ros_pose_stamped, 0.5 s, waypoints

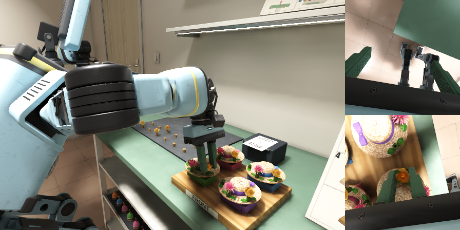R 332 -578 95, -8 -26 -96, -97 25 1, 24. L 366 215 205, 0 0 -100, 0 -100 0, 110. Base. Camera -104 -849 407, 69 65 -31, 68 -73 0
right_pose: {position: {x: 0.3319, y: -0.5776, z: 0.0948}, orientation: {x: 0.608, y: -0.782, z: 0.080, w: 0.110}}
right_gripper: {position: 0.0240}
left_pose: {position: {x: 0.3660, y: 0.2147, z: 0.2052}, orientation: {x: 1.000, y: 0.000, z: 0.000, w: 0.000}}
left_gripper: {position: 0.1100}
base: {forward: 0.0000, left: 0.0000, turn_left: 0.000}

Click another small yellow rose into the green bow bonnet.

right_pose: {position: {x: 0.3335, y: -0.5758, z: 0.0815}, orientation: {x: 0.608, y: -0.782, z: 0.078, w: 0.109}}
right_gripper: {position: 0.0003}
left_pose: {position: {x: 0.3660, y: 0.2148, z: 0.2051}, orientation: {x: 1.000, y: 0.000, z: 0.000, w: 0.000}}
base: {forward: -0.0001, left: -0.0001, turn_left: 0.000}
